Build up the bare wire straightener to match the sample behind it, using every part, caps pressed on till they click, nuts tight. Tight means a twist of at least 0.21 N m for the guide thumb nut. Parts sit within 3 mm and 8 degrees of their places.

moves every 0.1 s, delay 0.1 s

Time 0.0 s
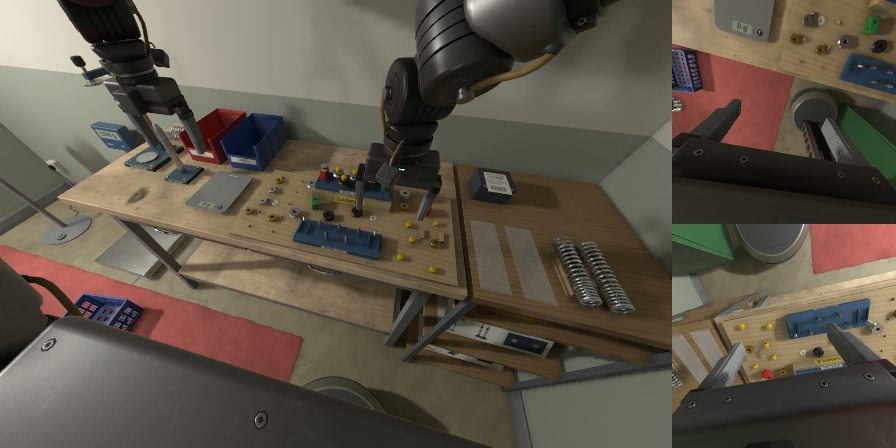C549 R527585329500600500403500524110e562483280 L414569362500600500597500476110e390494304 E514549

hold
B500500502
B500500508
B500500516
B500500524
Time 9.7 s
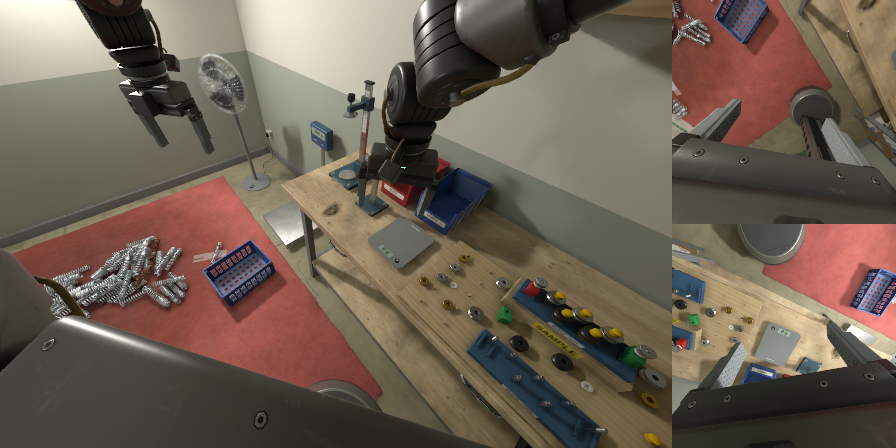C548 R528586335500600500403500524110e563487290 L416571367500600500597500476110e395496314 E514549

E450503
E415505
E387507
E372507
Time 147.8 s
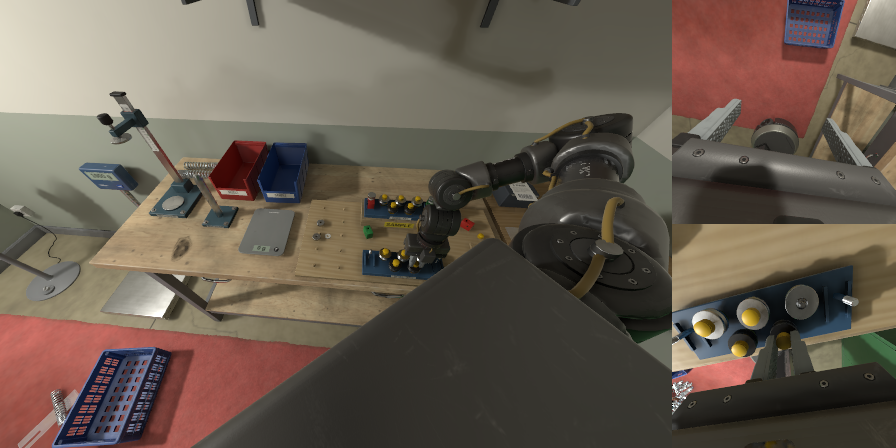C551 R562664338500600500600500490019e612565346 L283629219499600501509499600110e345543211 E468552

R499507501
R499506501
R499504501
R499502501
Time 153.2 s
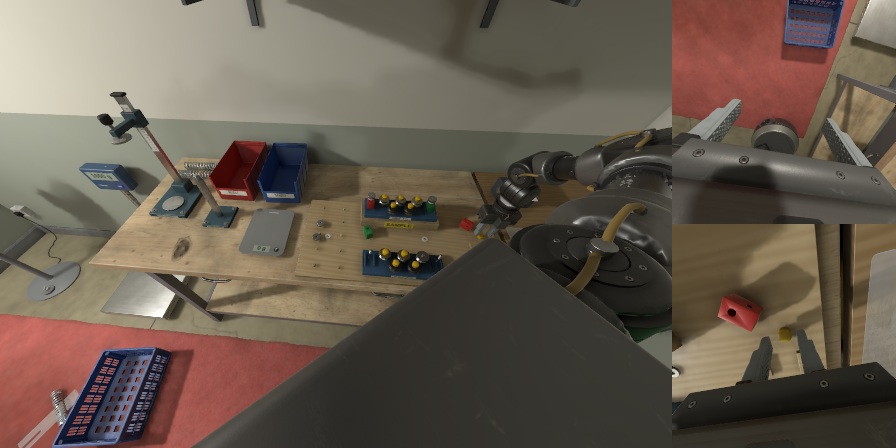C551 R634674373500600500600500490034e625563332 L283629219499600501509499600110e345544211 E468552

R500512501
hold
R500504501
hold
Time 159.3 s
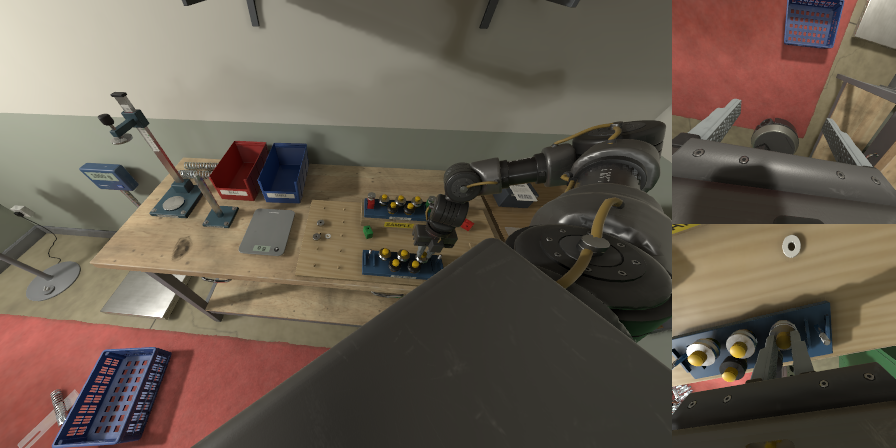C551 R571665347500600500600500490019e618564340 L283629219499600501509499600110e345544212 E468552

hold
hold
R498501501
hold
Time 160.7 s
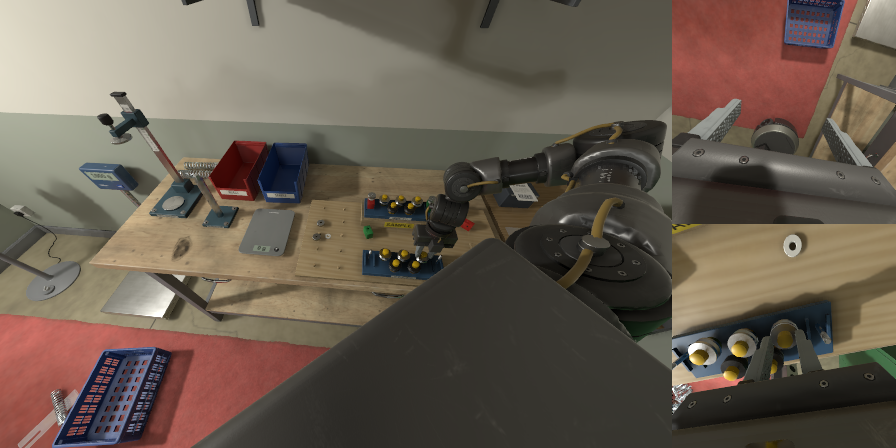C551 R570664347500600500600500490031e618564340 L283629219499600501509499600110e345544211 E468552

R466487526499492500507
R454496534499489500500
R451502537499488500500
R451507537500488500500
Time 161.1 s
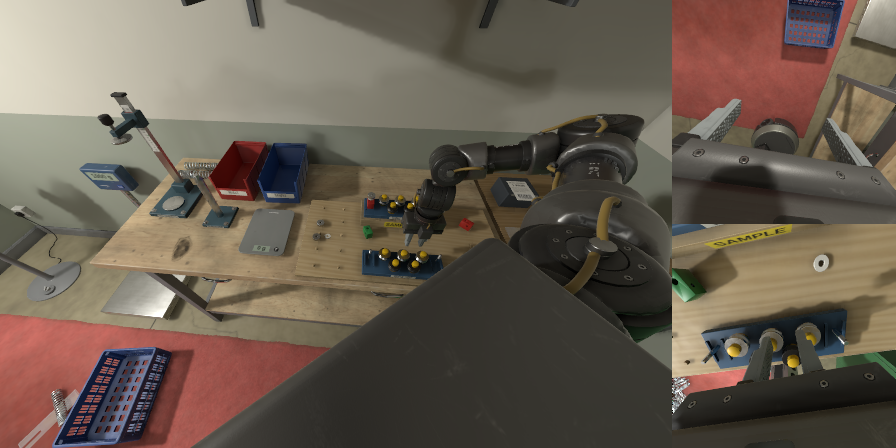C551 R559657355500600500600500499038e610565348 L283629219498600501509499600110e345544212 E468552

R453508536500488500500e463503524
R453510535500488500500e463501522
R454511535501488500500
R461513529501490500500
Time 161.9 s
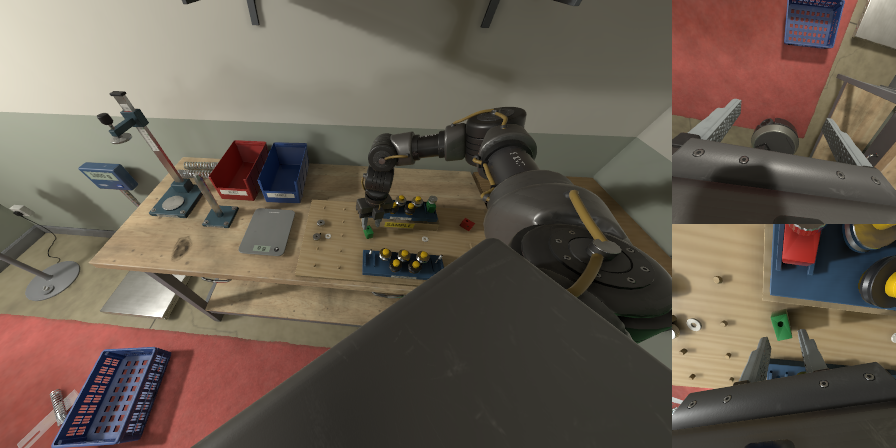C551 R529664376500600499597500525038e579570365 L284629219499600501509499600110e345543211 E468552

hold
hold
R500512502
R500521502
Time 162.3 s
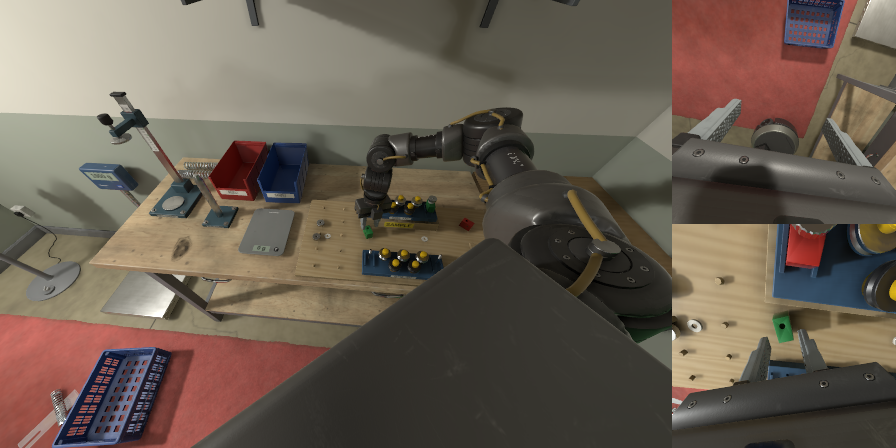C551 R529664377500600500597500526038e578570365 L283629219498600501509499600110e345543211 E468552

R501525501
R500521501500501500500
R500516501
R499513502
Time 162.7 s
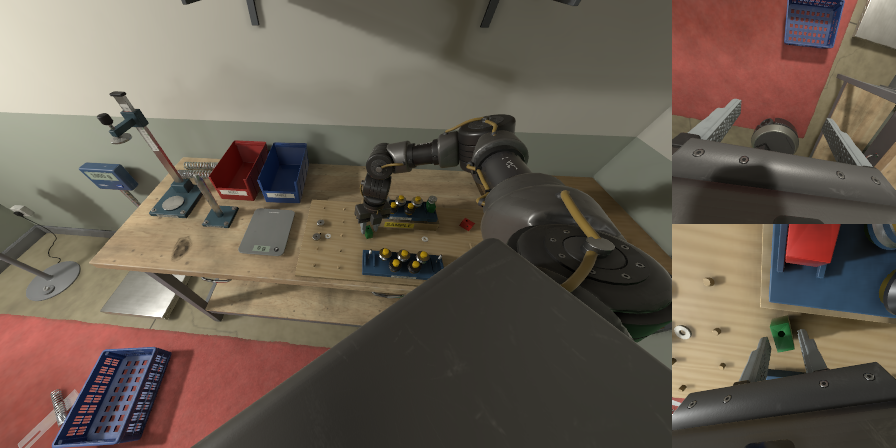C551 R529671377500600500597500525038e577574364 L283629219499600501509499600110e345543211 E468552

hold
hold
hold
R500502502500500500474
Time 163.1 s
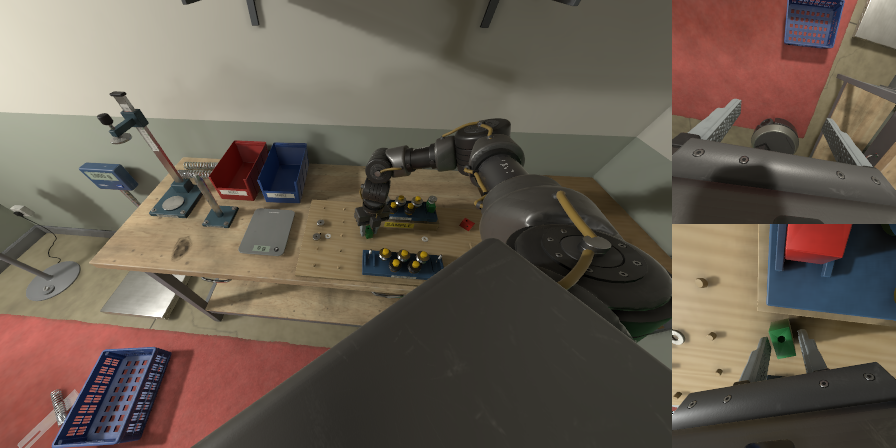C551 R529674377500600500597500525038e577576364 L283629219499600501509499600110e345543211 E468552

hold
hold
hold
hold
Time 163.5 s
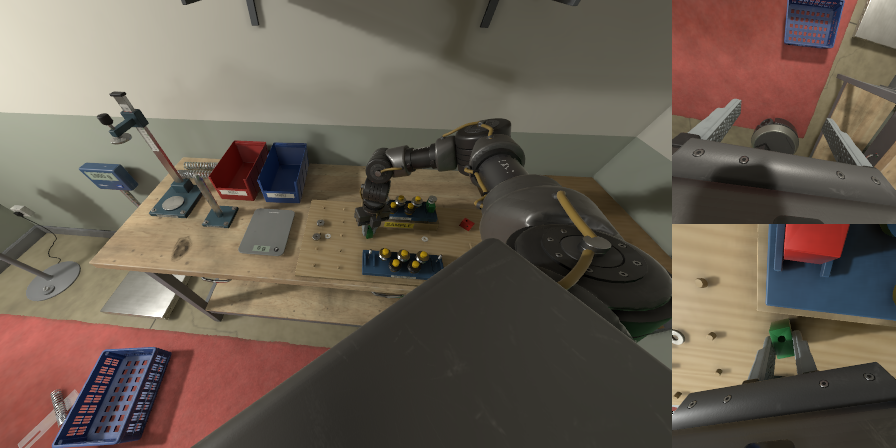C551 R529674377500600500597500525023e577576364 L283629219499600501509499600110e345543211 E468552

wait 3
R502491500
R506479497
R518471489500503500500
R531471480499506500500
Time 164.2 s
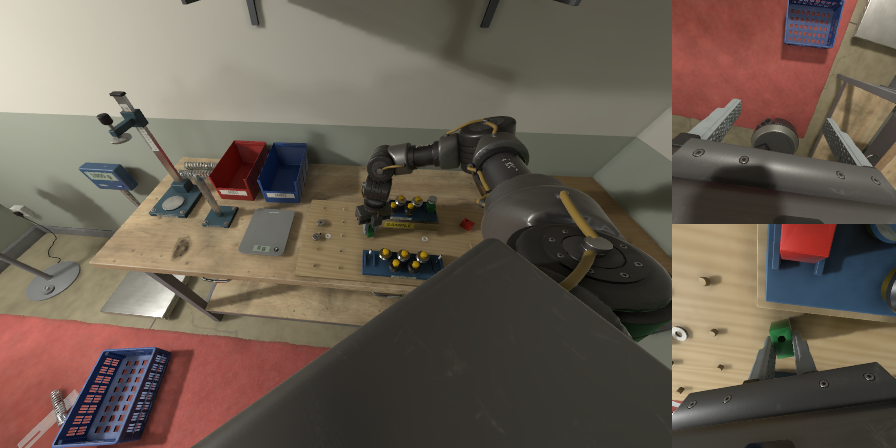C551 R530670376499600500597500525023e579574364 L283629219499600501509499600110e345543211 E468552

R543476474499509500500
R547481471499509500500
R548487470499509499500
R548489469499509499500
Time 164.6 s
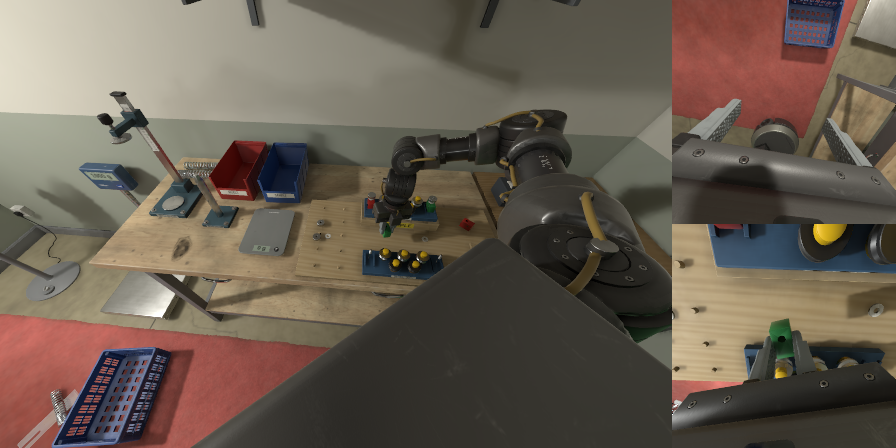C551 R547659365499600500599501514023e600567355 L283629219499600501509499600110e345543211 E468552

R548491469499510500500
R548493469500509500500
R549494469500509500500
R548495469500509500500
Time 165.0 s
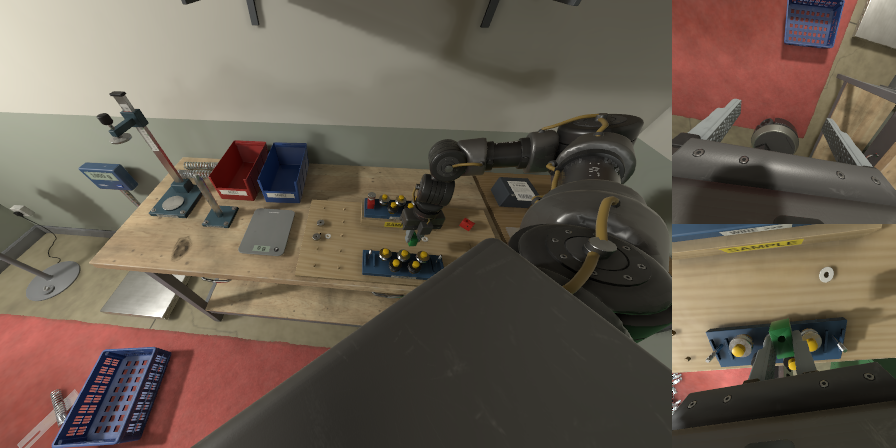C551 R566655353500600501600500501023e619562340 L283629219499600501509499600110e345543211 E468552

R544499472499508500500
R536503478499507500500
R521506488e524491462 Le501488479
R508507497
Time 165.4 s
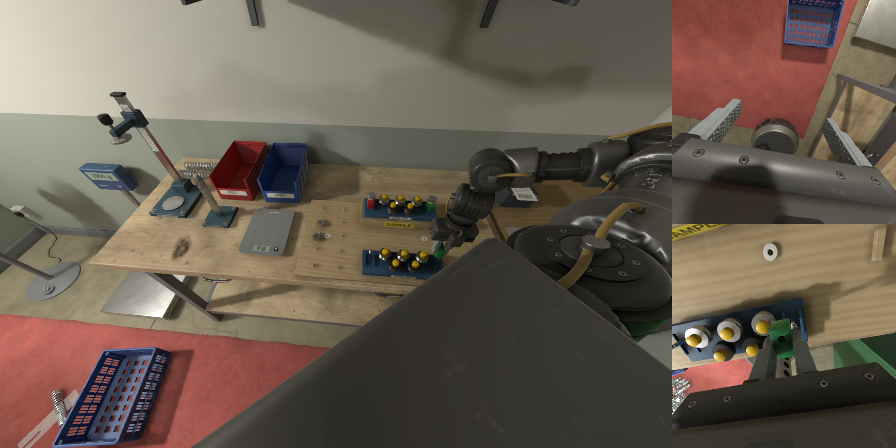C551 R580654343499600500600501492023e628559328 L283629219498600501509499600110e345543212 E468552

R500506501500500499500
hold
hold
hold
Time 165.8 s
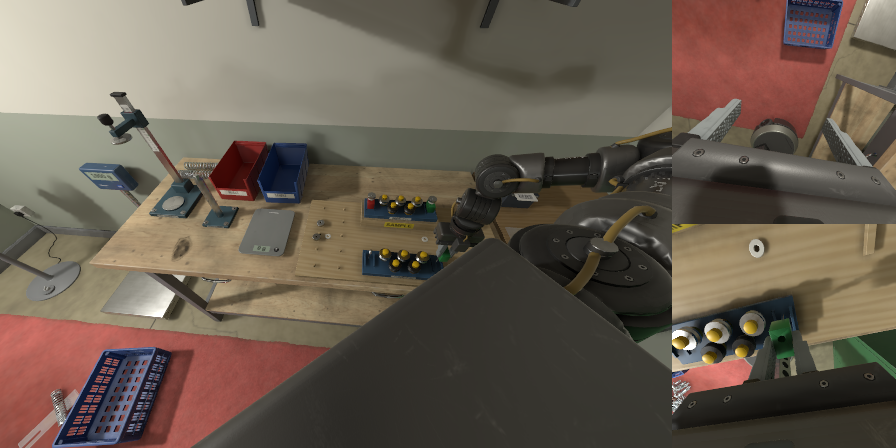C551 R583656341500600500600500490023e629559326 L283629220498600501509499600110e345544211 E468552

R500501501
hold
R500501502
hold
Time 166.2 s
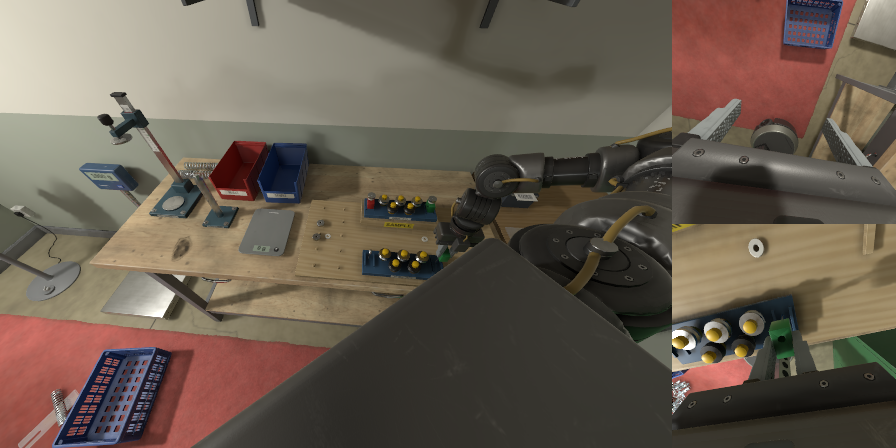C551 R583656342500600500600500490023e629559326 L283629220498600501509499600110e345544211 E468552

hold
R500501501
hold
hold
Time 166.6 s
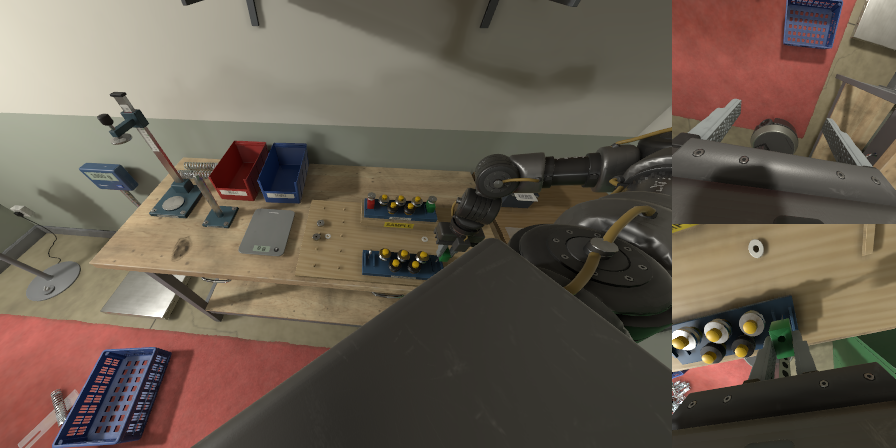C551 R583656342500600500600500490023e629559326 L283629220498600501509499600110e345544211 E468552

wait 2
R500503501
R500505501
R500507501
R499508501
R499508501
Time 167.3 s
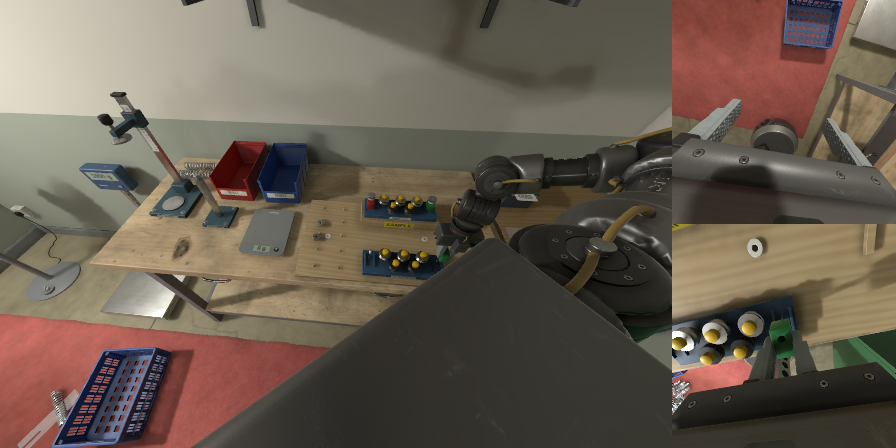C551 R583657342500600500600500490023e629559326 L283629220498600501509499600110e345544211 E468552

R499508502
R500507502
R500507501
R500508501499500500500
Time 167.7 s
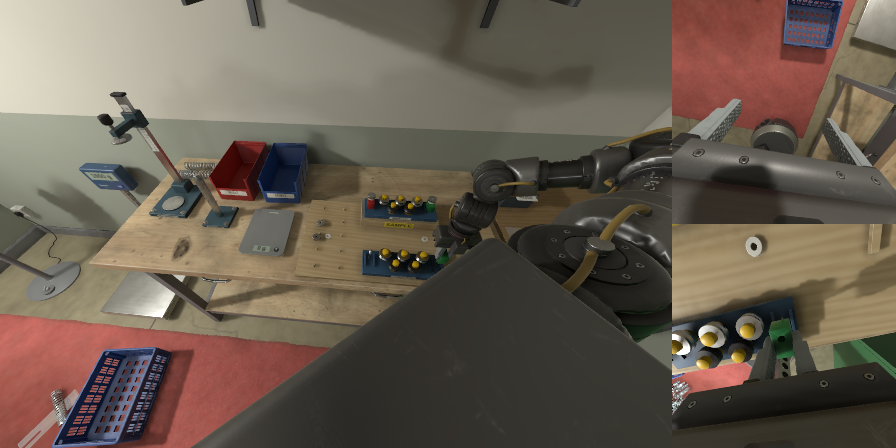C551 R583659342500600500600500490023e628560327 L283629220498600501509499600110e345544211 E468552

R499508501
R499508501498500501500
R499508501
R500508501
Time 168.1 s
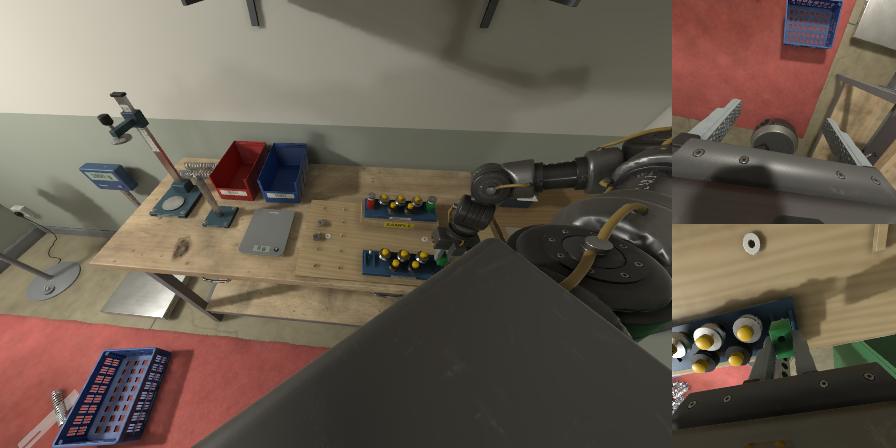C551 R583662341500600499600500490023e628560328 L283629220498600501509499600110e345544211 E468552

R500508501499500500500
R500508501
R499508502499500500500
R500507502
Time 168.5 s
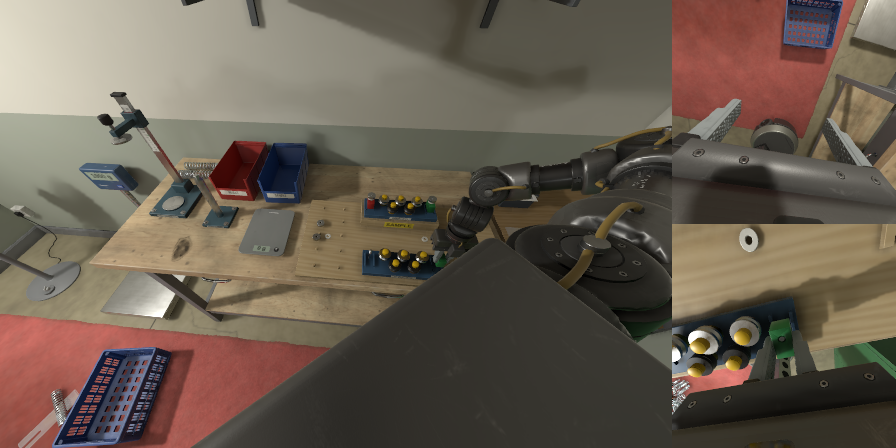C551 R583665341499600497600501490023e627561330 L283629220498600501509499600110e345544211 E468552

R499507502
R500507501
R500508501
R500508501501500499500
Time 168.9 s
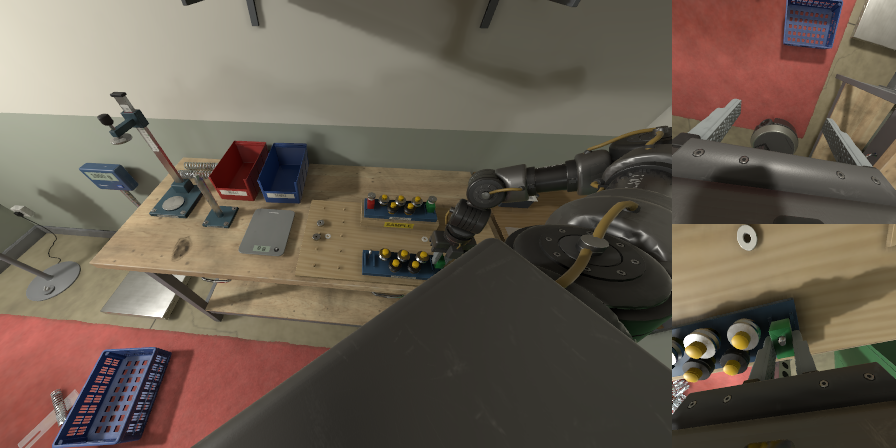C551 R583667342499600497600500490023e626561331 L283629220498600501509499600110e345544211 E468552

R499508502503500499500
R499506501
R499504501502500500510
hold
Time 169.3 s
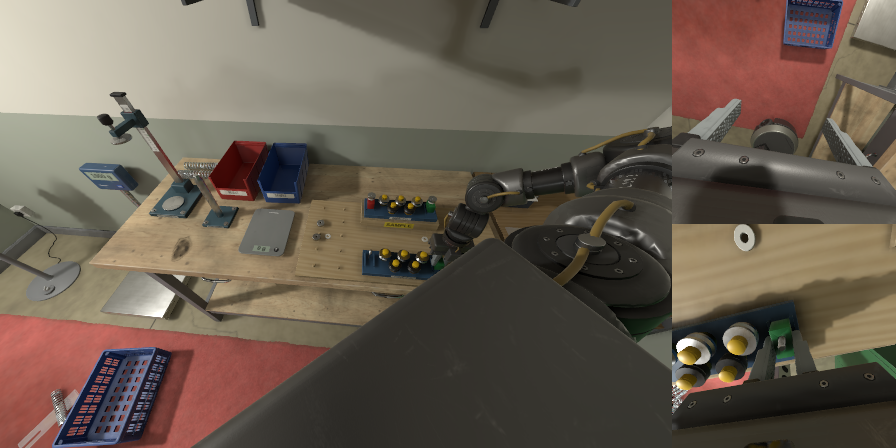C551 R583669341500600500600500490023e625562331 L283629220498600501509499600110e345544211 E468552

R500502501
hold
hold
hold
R500489501
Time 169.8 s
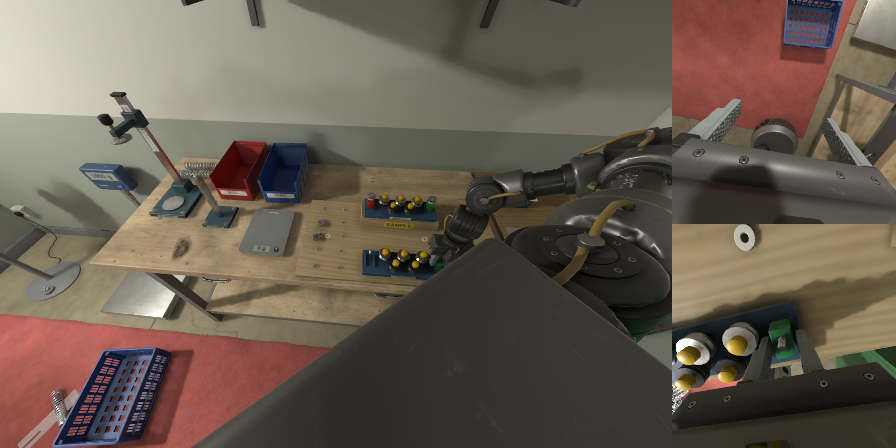C551 R583669341500600501600500490033e626562331 L283629220498600501509499600110e345544211 E468552

R501475503499499500500
R506462509500496500500
R513459516500492500505
R523469526500486500500
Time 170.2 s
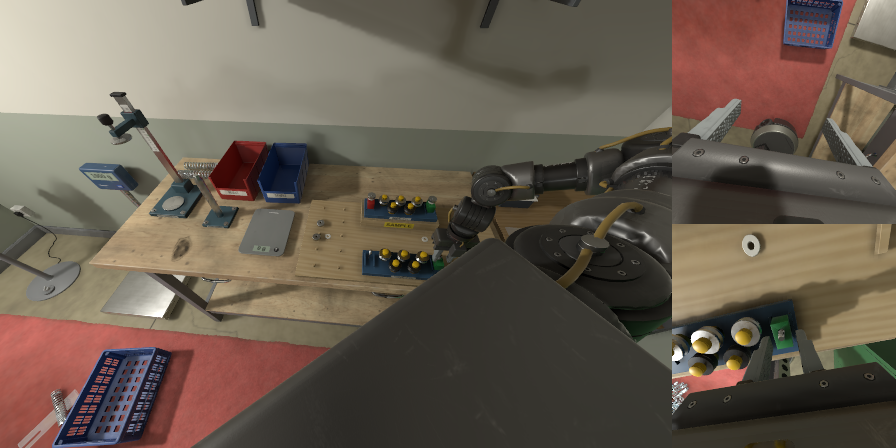C551 R584661342500600500600500492033e628559327 L283629220498600501509499600110e345544211 E468552

R532485534499482500500e518493471
R537501539499479499500e512496479
R537508541500479500500e508498485
R537511541500479500500e505498490
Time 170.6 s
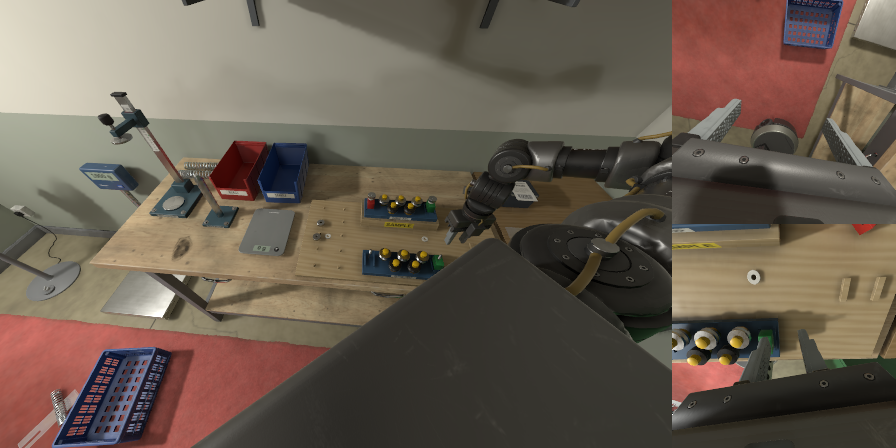C551 R596653356500600500598500518038e631557322 L283629220498600501509499600110e345544212 E468552

R537512541500479500500
R537512540500479499500
R538512540501479499500
R537513541501479499500
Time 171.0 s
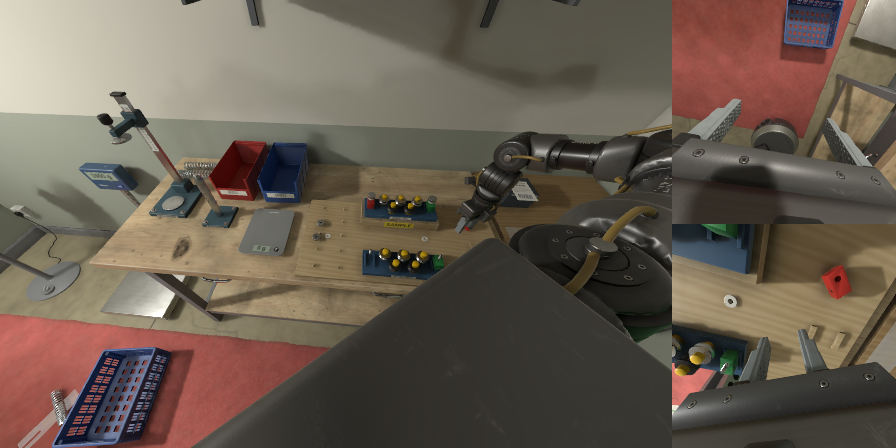C551 R609656369499600499591501541038e629558326 L283629219498600501509499600110e345544211 E468552

R536514539501479500500
R529516532501483500500
R521516523501488499500
R511512513500493499500
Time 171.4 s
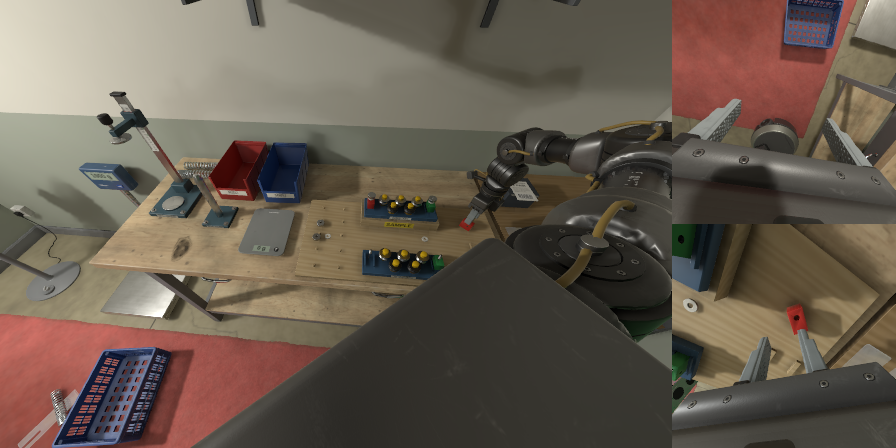C551 R623662383499600500576501565038e622562336 L283628219498600501509499600110e345544211 E468552

R504505506500497499500
hold
hold
hold
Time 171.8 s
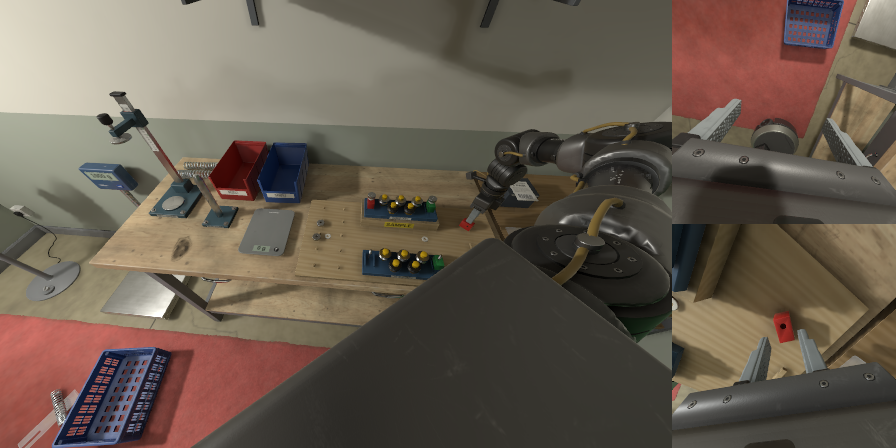C551 R625664385500600500573500568038e621563337 L283629219498600501509499600110e345544211 E468552

R501512502
R501521502
R501525501
R500521502
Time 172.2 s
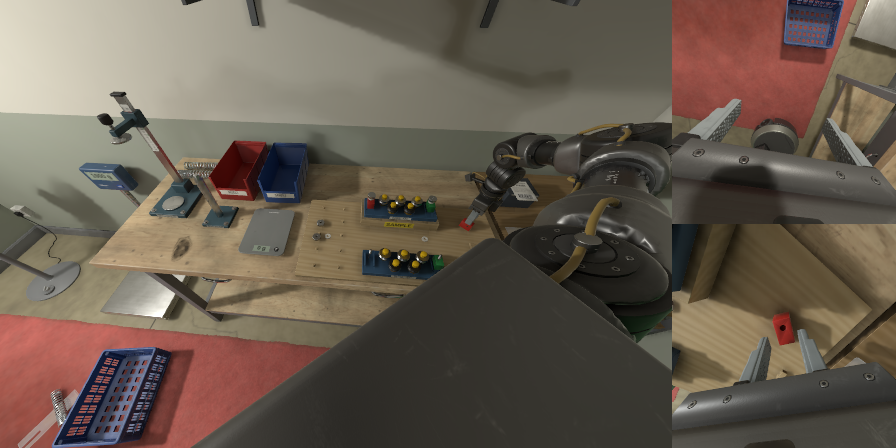C551 R625668385500600500573500568038e619565339 L283629219498600501509499600110e345544211 E468552

R500516502
R500512502
hold
R501504501
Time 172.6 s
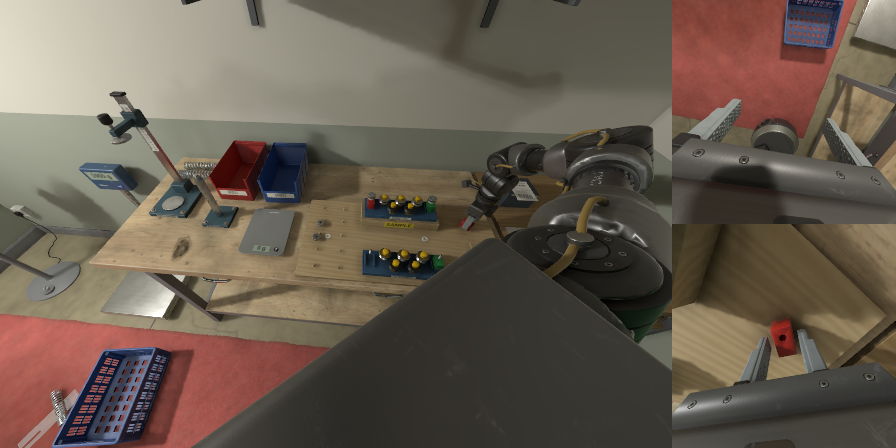C551 R625673385500600500573500568038e618567340 L283629219498600501509499600110e345544211 E468552

hold
R500502501500500500474
R500502502
hold
hold
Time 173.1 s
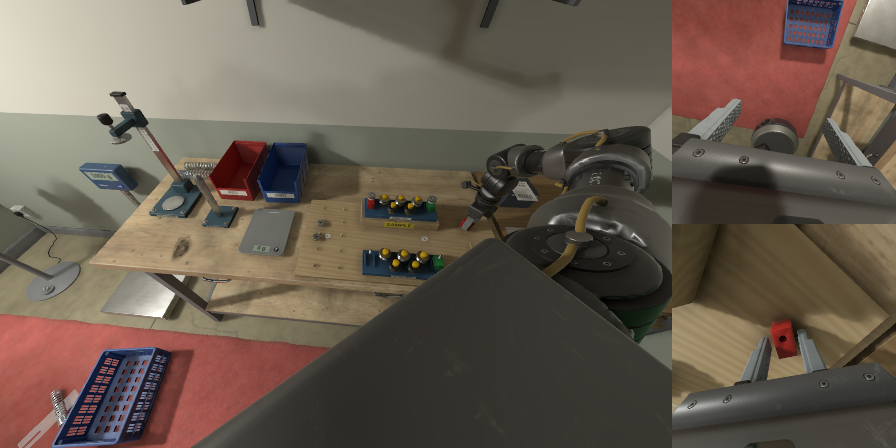C551 R625674385500600500574500568029e618567340 L283629219498600501509499600110e345544211 E468552

hold
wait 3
R496490500
R489479497
R474472491500505500500
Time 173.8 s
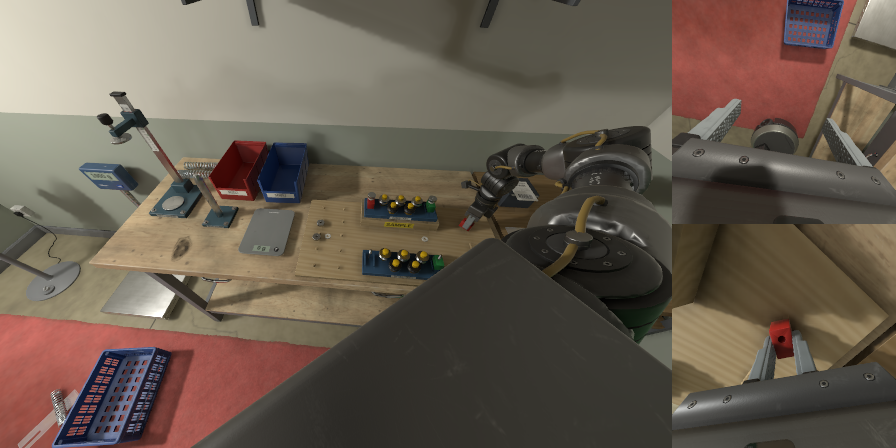C551 R624671385500600500574500568023e620565338 L283629219498600501509499600110e345544211 E468552

R458475485499510500500
R447480481499514500500
R443485480499515500500
R443489480500515500500
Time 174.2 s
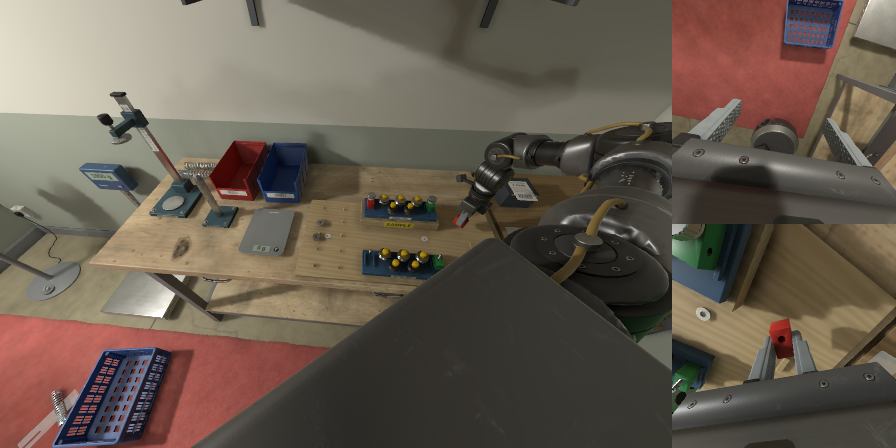C551 R611663380500600500580500559023e623562335 L283629219498600501509499600110e345544212 E468552

R443491479499514501500
R442493478499514501500
R441494479499515501500
R442495479499515500500
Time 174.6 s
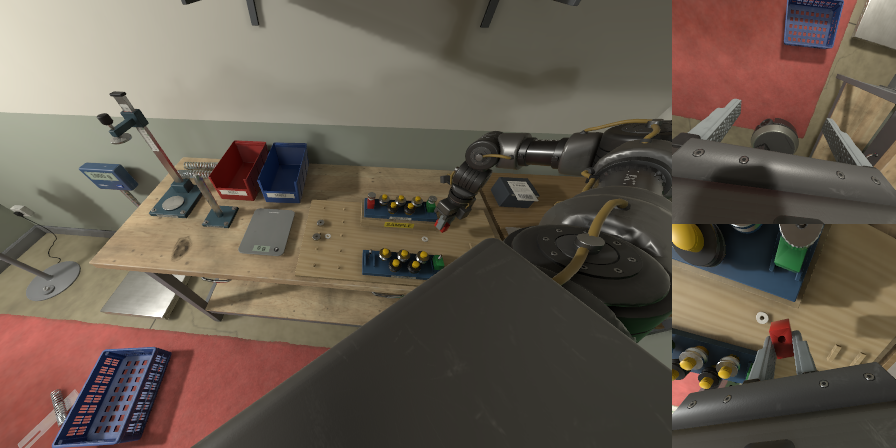C551 R589658371500600500590500543023e622561336 L283629219498600501509499600110e345544211 E468552

R441495479499515500500e490499513
R441496479500514500500e484498517
R441496479500514500500
R442497478499515500500
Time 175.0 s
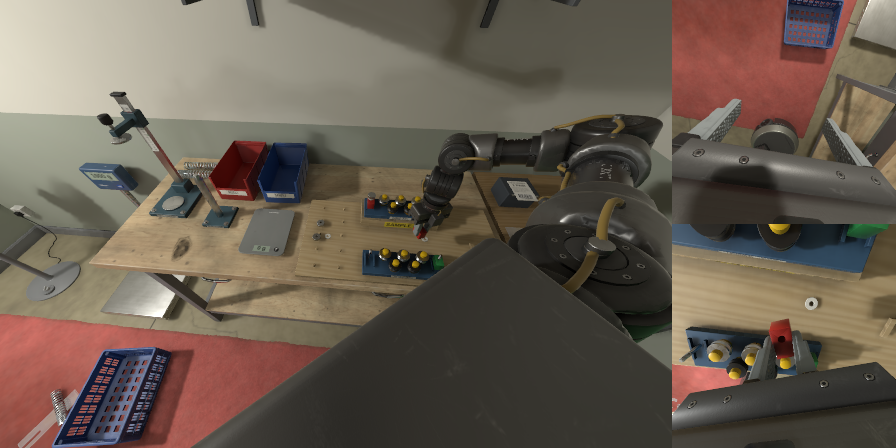C551 R566655363500600501597500524023e614563344 L283629219498600501509499600110e345544211 E468552

R442497479499515500500
R441498478499515500500e459499528
R443500479499514500500e450491529
R447502481500513500500e449483528
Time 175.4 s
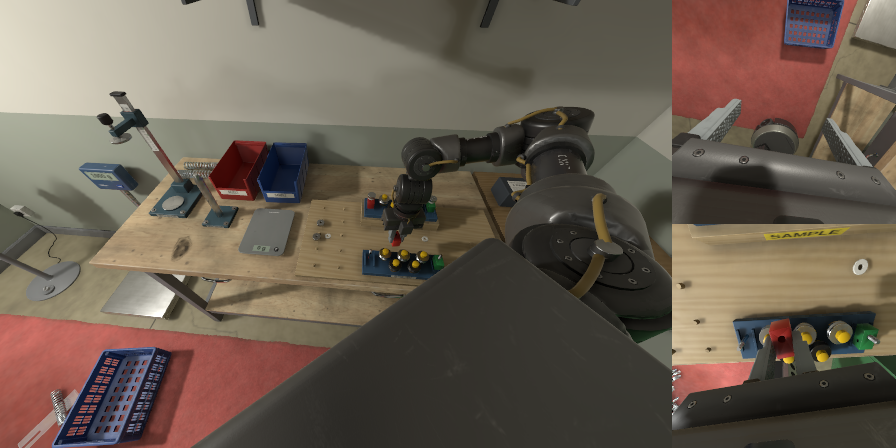C551 R541654352500600500600500503023e591564360 L283629219498600501509499600110e345544211 E468552

R457505485500510500500e455488520
R474506491500506500500
R489507497
hold
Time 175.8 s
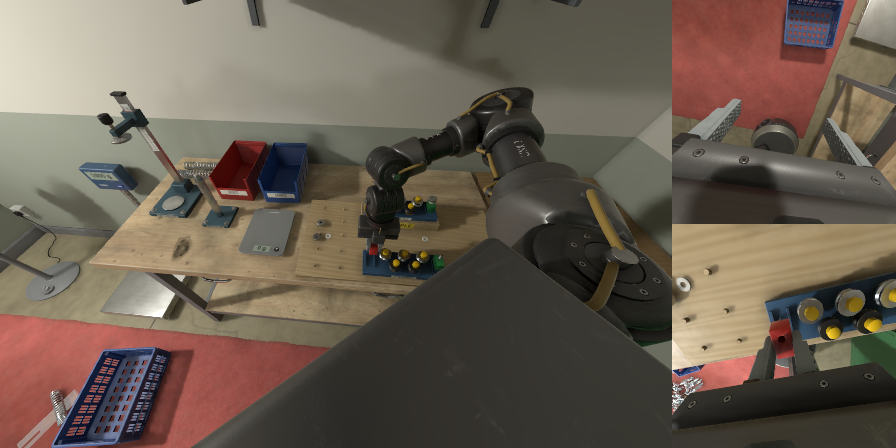C551 R528654347500600500600500491023e578562366 L284629219498600501509499600110e346544211 E468552

hold
hold
hold
hold
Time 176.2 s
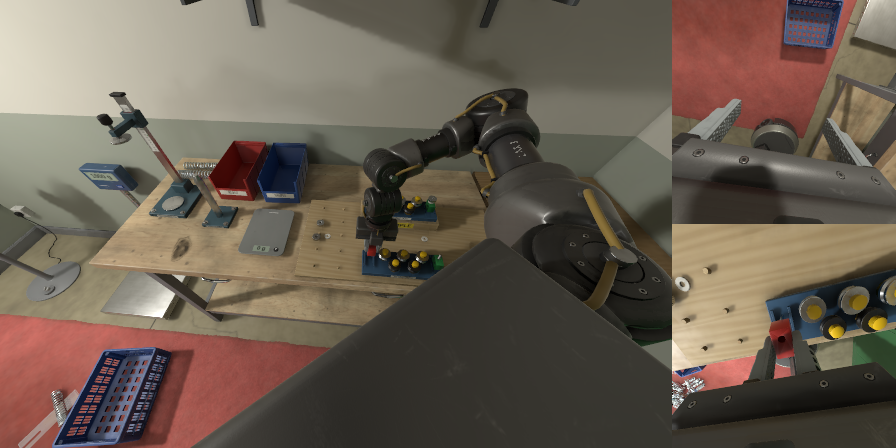C551 R527655347500600500600500491023e576563366 L283628219498600501509499600110e345544211 E468552

hold
hold
R500503502
R499505502
